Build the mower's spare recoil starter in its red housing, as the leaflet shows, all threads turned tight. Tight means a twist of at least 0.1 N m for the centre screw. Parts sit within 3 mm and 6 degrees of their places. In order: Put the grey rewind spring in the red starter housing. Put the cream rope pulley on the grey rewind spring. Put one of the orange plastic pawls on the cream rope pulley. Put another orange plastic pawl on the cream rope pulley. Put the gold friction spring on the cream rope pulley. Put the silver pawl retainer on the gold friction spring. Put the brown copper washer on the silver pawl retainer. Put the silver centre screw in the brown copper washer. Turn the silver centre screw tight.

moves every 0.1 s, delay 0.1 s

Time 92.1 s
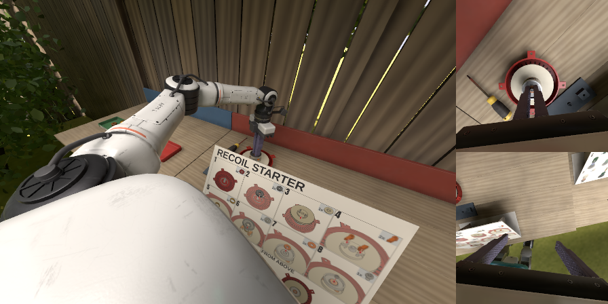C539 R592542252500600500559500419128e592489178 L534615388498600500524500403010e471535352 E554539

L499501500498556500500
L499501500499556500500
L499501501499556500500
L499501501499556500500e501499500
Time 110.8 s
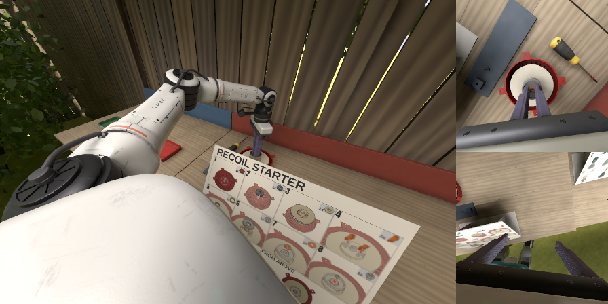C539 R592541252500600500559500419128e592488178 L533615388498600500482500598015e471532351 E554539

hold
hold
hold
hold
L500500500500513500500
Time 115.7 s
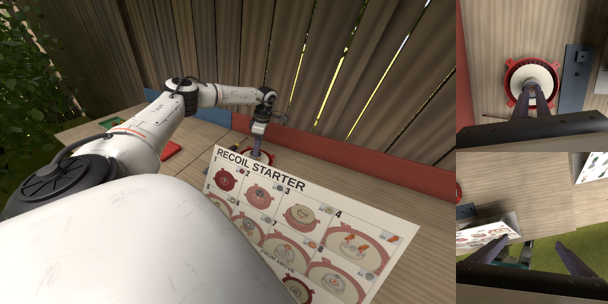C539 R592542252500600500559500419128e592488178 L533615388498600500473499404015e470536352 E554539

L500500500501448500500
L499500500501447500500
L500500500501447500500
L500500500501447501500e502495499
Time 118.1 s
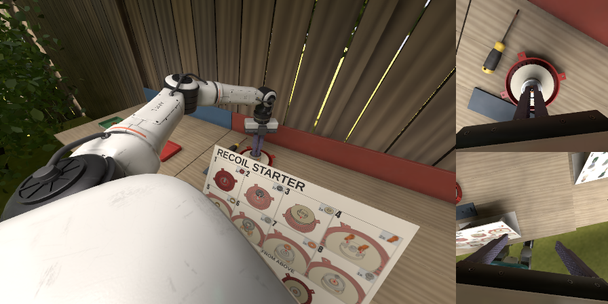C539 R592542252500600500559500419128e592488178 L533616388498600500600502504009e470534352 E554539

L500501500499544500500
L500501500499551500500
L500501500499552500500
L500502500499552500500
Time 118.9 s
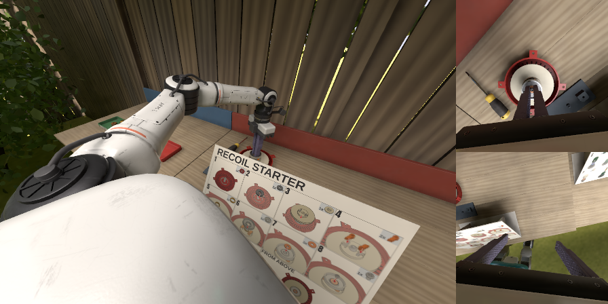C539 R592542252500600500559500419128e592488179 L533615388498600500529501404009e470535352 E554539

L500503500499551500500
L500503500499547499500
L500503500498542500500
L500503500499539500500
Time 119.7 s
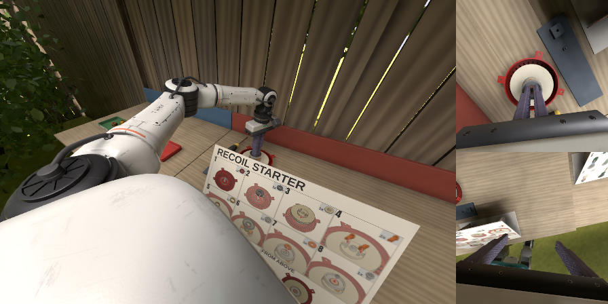C539 R592541252500600500559500419128e592488179 L533615388498600500412498452009e470536352 E554539

L500500500499508500510
L500500500500502500507
hold
hold
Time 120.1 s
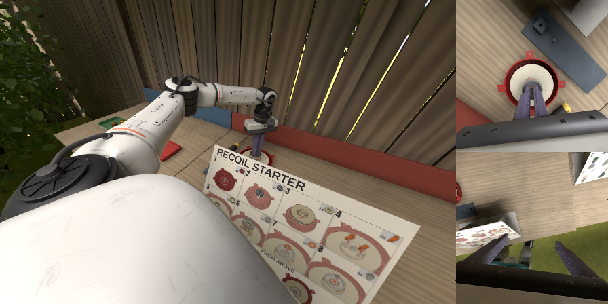C539 R592541252500600500559500419128e592488178 L533615387498600499404498471009e470536352 E554539

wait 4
L500500500500500500484
hold
hold
hold
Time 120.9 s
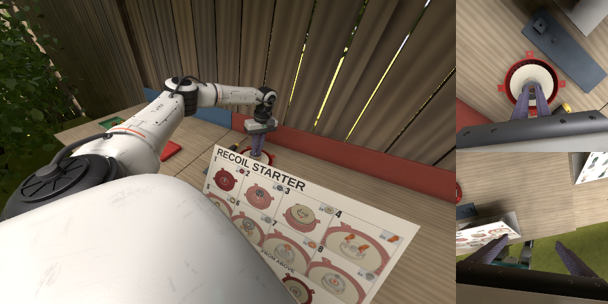C539 R592541252500600500559500419128e592488178 L533615387498600500404498471016e470536352 E554539

hold
hold
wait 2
L500502500500503500500
L500503500500507500500
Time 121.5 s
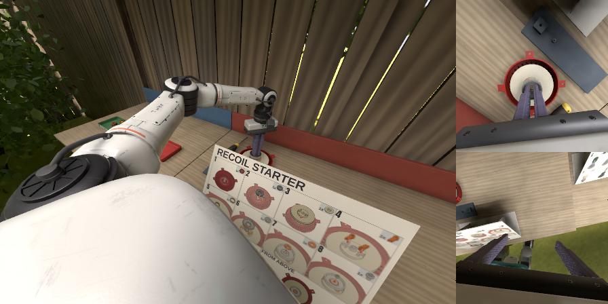C539 R592541252500600500559500419128e592488178 L533615387498600500404498471009e470536352 E554539

L500503500499513500500
L500503500499519500500
L500503500500521500500
L500503500500521500500
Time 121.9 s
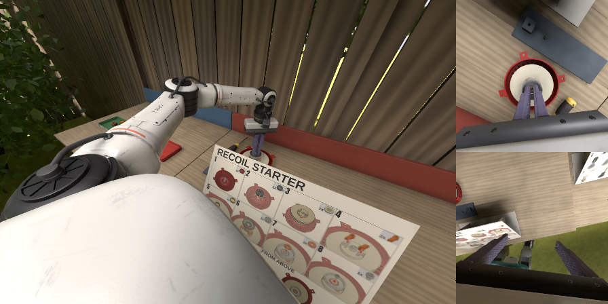C539 R592541252500600500559500419128e592488178 L533616388498600500400498492009e470536352 E554539

L500503500499522500500
L500503500499522500500
L500503500499521500500
L500503500499521500500
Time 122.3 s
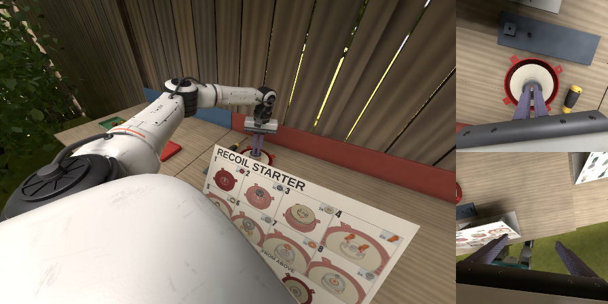C539 R592541252500600500559500419128e592488178 L533615388498600500403498524009e470537352 E554539

L500503499500522501500
L500503499500520500500
L500503499499513500500
hold
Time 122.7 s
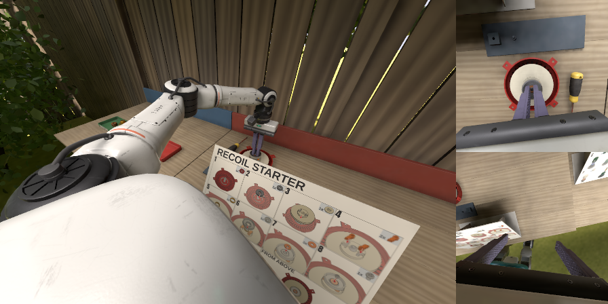C539 R592541252500600500559500419128e592488178 L533615388498600500414499550009e470537352 E554539

hold
L500502499
L500500499500500500510
L500500499500500500506
hold
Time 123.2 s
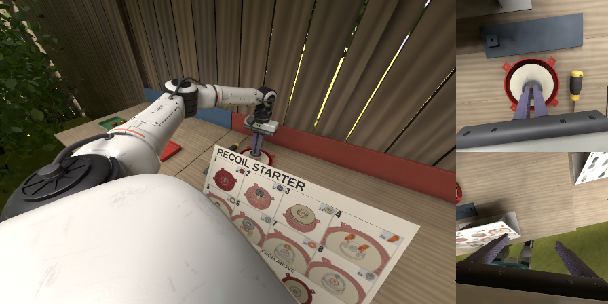C539 R592541252500600500559500419128e592488178 L533615388498600500415499552009e470537352 E554539

hold
hold
hold
hold
hold
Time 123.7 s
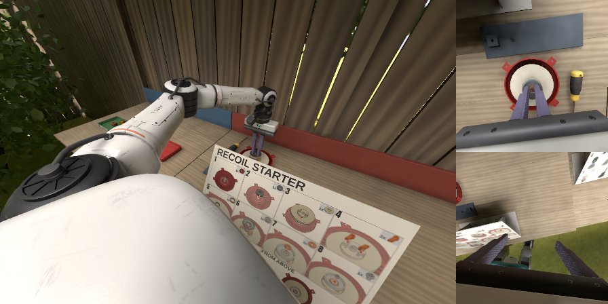C539 R592541252500600500559500419128e592488178 L533615387498600500415499552015e469537352 E554539

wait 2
L500498500
L500496500
L500491501
L500486501500500500540
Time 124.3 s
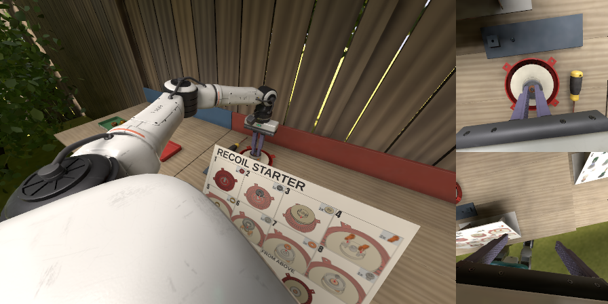C539 R592541252500600500559500419128e592488178 L533615387498600500415499552015e469537352 E554539

L500478500500500500540
L501472500500500500540
L501467500500500500540
L501465500500500501528
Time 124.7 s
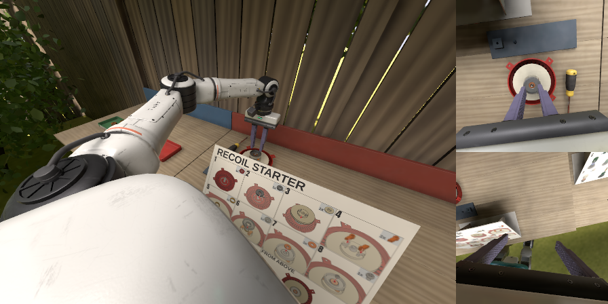C539 R592541252500600500559500419128e592488178 L533605388498600500415499552042e469534352 E554539

L501467500e505485498
L501473500e504487498
L500481500e501491498
L500488500
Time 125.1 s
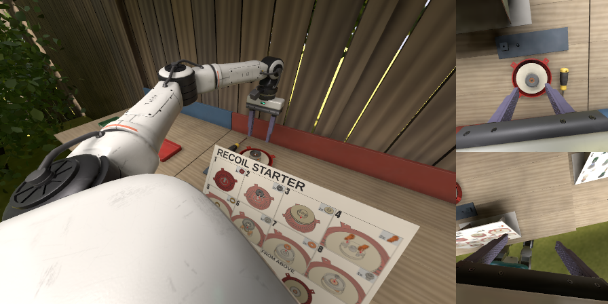C539 R592542252500600500559500419128e592488178 L534591388498600500415498552070e470528351 E554539

hold
L500499500
hold
hold
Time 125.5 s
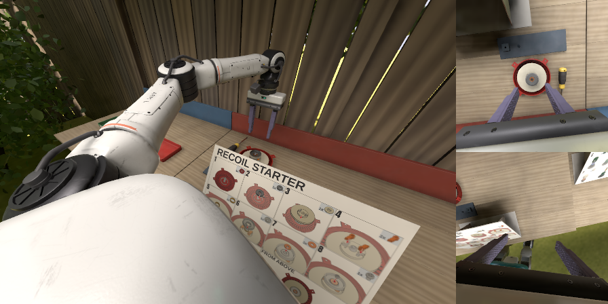C539 R592542252500600500559500419128e592488178 L534588388498600500415498552070e470526351 E554539

hold
hold
hold
hold
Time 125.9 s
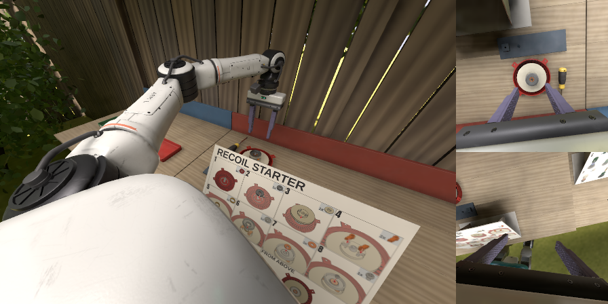C539 R592542252500600500559500419128e592488178 L534588388497600500415498552070e471526351 E554539

hold
hold
hold
hold
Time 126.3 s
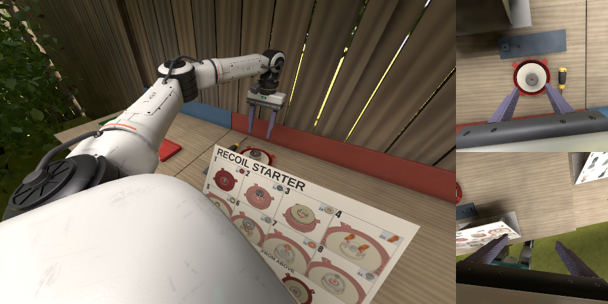C539 R592542252500600500559500419128e592488178 L534588388497600500415498552070e470526351 E554539

done
